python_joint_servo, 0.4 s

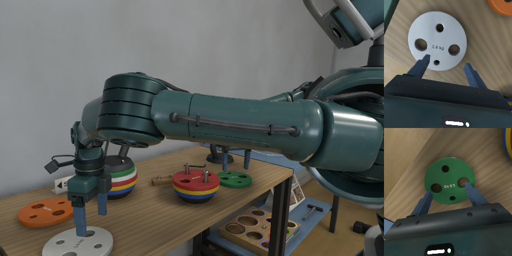R joints 95 69 -108 112 -93 77 -93, 407 -329 59, 0 0 -100, 70 71 0, 80. L joints 98 30 -117 69 -74 71 -129, 574 222 60, 1 -1 -100, 29 -96 1, 84. Torso joints 335. Base. Camera 93 659 412, 45 -87 -20, -89 -46 3
right.servo_j([1.665, 1.208, -1.890, 1.951, -1.629, 1.343, -1.621])
right.gripper.move(0.080)
left.servo_j([1.707, 0.526, -2.040, 1.197, -1.298, 1.236, -2.250])
left.gripper.move(0.084)
torso.move(0.335)
base.move(0.000, 0.000, 0.000)

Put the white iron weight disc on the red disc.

left.servo_j([1.687, 0.560, -2.040, 1.135, -1.301, 1.237, -2.280])
